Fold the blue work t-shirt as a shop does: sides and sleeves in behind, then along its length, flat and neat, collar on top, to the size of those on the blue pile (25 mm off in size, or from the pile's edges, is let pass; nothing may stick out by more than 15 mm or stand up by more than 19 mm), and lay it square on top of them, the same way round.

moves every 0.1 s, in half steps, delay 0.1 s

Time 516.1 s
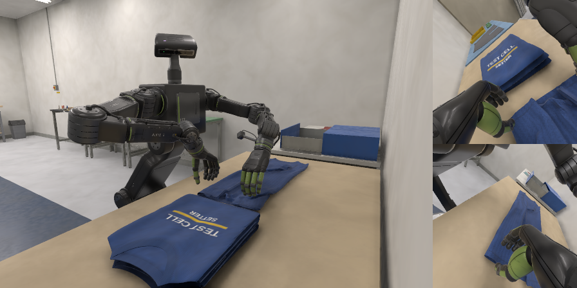C512 R492586477501600501553498585039t515520624i521574626m504574625r488575622l472576609e417524418 L535586451501600501553499585039t515480624i521426626m504426626r488425622l473424609e553529544

R497532497509500494500 L500536498509500494500
R498526499509500494500 L500528500509500494500
R498520499507500496500 L500520500507500494500
R498514499503502497500 L500514500503500497500
L499506502
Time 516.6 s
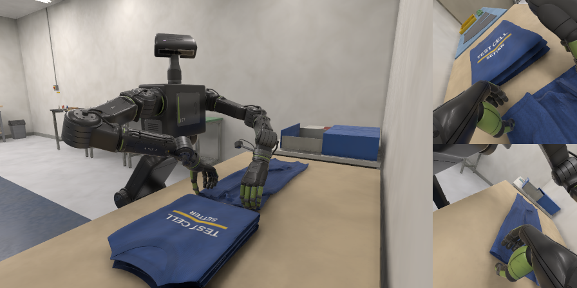C512 R492593475506599509552489584039t515520624i521574626m504574625r488575622l472576609e414526419 L536594450506599509553489584039t515480624i521426626m504426626r488425622l473424609e549531539

hold
hold
hold
hold
hold
R499502502502500500500 L499502502
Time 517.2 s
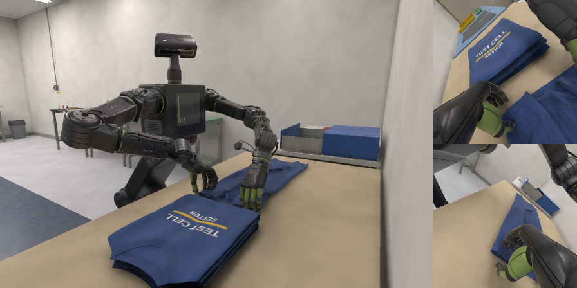C512 R492594475506599510553488584039t515520624i521574626m504574625r488575622l472576609e413526419 L536595450506599510553488584039t515480624i521426626m504426626r488425622l473424609e549532539

R499508502504500499500 L499506502
R499510502 L499508502
R500508502501498498500 L500508502
R500508502501500498500 L500508502
R499508502501500498500 L499506502
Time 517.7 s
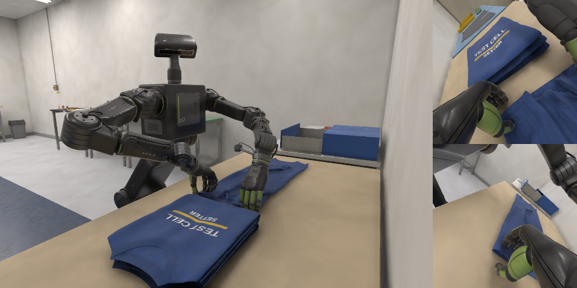C512 R492597475508599512552486584039t515520624i521574626m504574625r488575622l472576609e413527420 L536598450506599510553488584038t515480624i521426625m504426626r488425622l473424609e548533539

R499504502
hold
L501504504502500500500m500499500
Li500498500
hold
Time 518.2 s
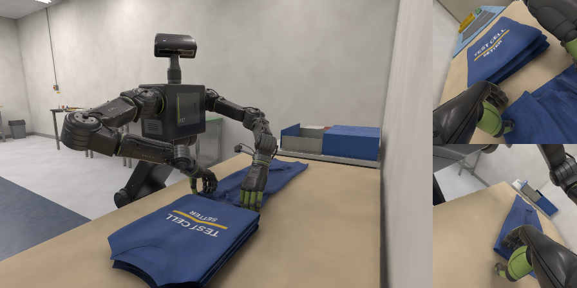C512 R492597475508599513552485584039t515520624i521574626m504574625r488575622l472576609e413528420 L536598450506599510553489584038t515480624i521427625m504427625r488425622l473424609e548533538

Rt500505500i500493499m500495500r500495500l500494500 Lt500495500i500504500m500505500r500505500l500505500
R501500504502500500500 L501502506
R502502508t500505500i500494500m500495500r500495500l500495500 L502502510503500497500t500495500m500505500r500505500l500505500e501492498
R502500510504500499500t500504500i500496500m500495500r500495500l500495500 L503502512t500496500i500504500m500505500r500505500l500505500e502492500
R502500510503500497500t500504500i500496500m500495500r500495500l500495500 L504502509503500497500t500496500i500504500m500505500r500505500l500505500e500494498
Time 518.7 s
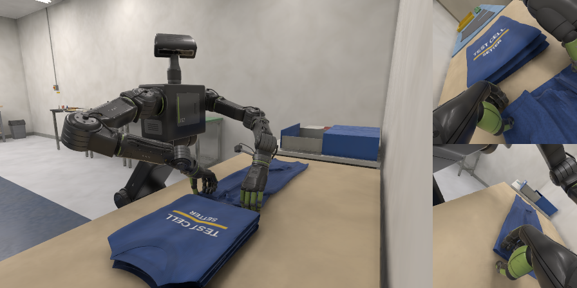C512 R492598476509599514552483584027t515525624i521567626m504567625r488568622l472569609e413528420 L536598451507599511553487584028t515474624i521431625m504433625r488432622l473430609e548532538

R504500507503500497500t500504500i500495500m500495500r500495500l500495500 L504502509503500497500t500496500i500504500m500505500r500505500l500505500
R504500507503500497500t500504500i500495500m500495500r500495500l500495500 L504500509505500497500t500496500i500504500m500505500r500505500l500505500
R504500507503500497500t500504500i500495500m500495500r500495500l500495500 L504500509505500497500t500496500i500504500m500505500r500505500l500505500
R502500508503500497500t500504500i500495500m500495500r500495500l500495500 L502500510505500497500t500496500i500504500m500505500r500505500l500505500
R502500508505500497500t500504500i500495500m500495500r500495500l500495500 L502500510505500497500t500495500i500503501m500505500r500505500l500505500
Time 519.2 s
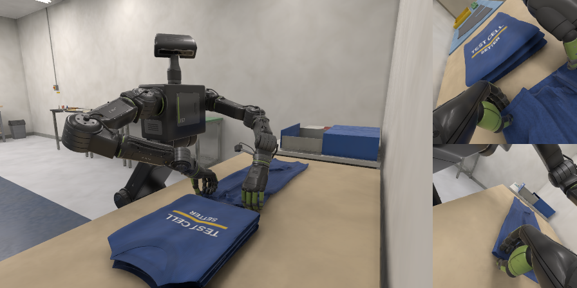C512 R493598477511598517552479583013t515531624i521559626m504560625r488560622l472561609e414529420 L537598453509598515552483584014t515469625i521438625m504440625r488440622l472438609e548531538

R502498508t500504500i500495500m500495500r500495500l500495500 L502500508503500497500t500495500i500503501m500505500r500505500l500505500e495506497
R502498508503500497500t500504500i500494500m500495500r500495500l501495500 L504500507503500497500t500495500i500504500m500505500r500505500l500505500e495508497
R504498507t500505500i500494500m500495500r500495500l501495500 L504500509t500495500i500506500m500506500r500506500l500505500e498508499
R504496507t500505500i500494499m500495500r500495500l500495500 L502498508t500495500i500506500m500506500r500506500l500505500e500504500
R502496508t500505500i500494499m500494500r500495500l500495500 L502498508t499494500i500506500m500506500r500506500l500506500e500504502
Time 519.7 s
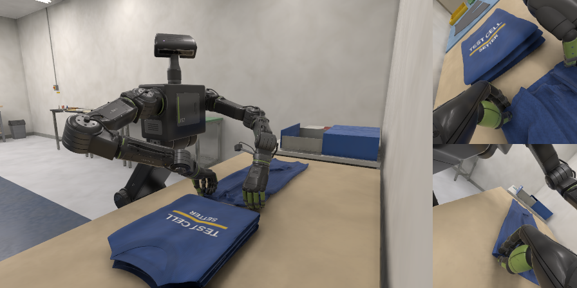C512 R494598479513597520551476583001t515536625i521552626m504553626r488553622l473554609e414530420 L538598454511598517552480583003t516463625i521443626m504447626r487447622l472445609e548532538

Rt500506500m500494500r500495500l500496500 Lt499492499i500507499m500506499r500505500l501505500
Rt500507500m500495499r500496500 Lt499491499i500508499
Rt500510497i500496499m500496498 Lt500494498i500504499
R500498502t502523491i499490496m500492496 Lt501481493i499510496m501507496
Rt504534484i498485493m501489494 Lt503469486i498516493m502510494
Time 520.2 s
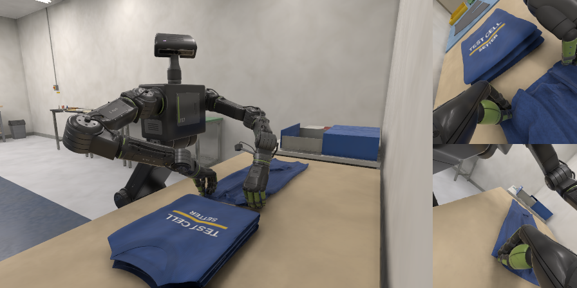C512 R494597479513597520551476583000t514540625i521547624m504550627r488547622l472549609e414530420 L538598454511598517552480583000t515463626i521449626m503450627r487453622l473451609e548532539

Rt505535482i497483491m501488493 Lt504460481i498519491m502512493
Ri497484492
Rt505533483
Lm503510495
hold
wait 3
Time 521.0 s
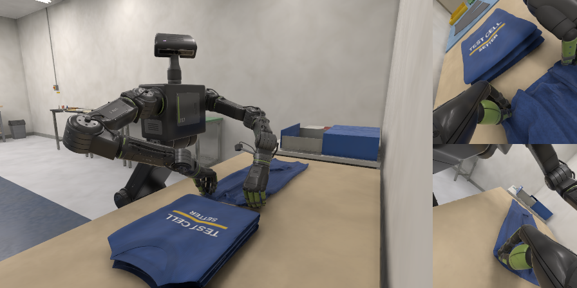C512 R494597479513597520551476583000t515542625i521547625m508551627r488547622l472549609e414530420 L538598454511598517552480583000t516460626i521447626m502454625r487453622l473451609e548532539

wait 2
R502488508497500503500 L501488506498500500500
R505478511493500504500 L502478510497500503500
R505474511493500504500 L505472511495500503500
R505474511493500506500 L505474511495500503500t503464482
R505474511493500506500 L505474511495500503500
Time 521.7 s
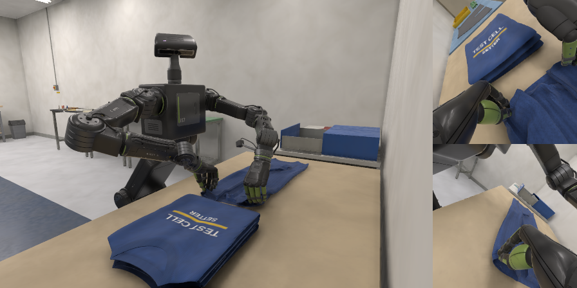C512 R495593481509598515552482584000t515542625i521547625m508551627r488547622l472549609e416528419 L539593456509599514552483584000t516459625i522446627m503454625r487453622l473451609e552531542

R505476511493500504500 L502476510495500503500
R504484507 L501484506
R501492504498500500500 L499492504
R499498502
hold
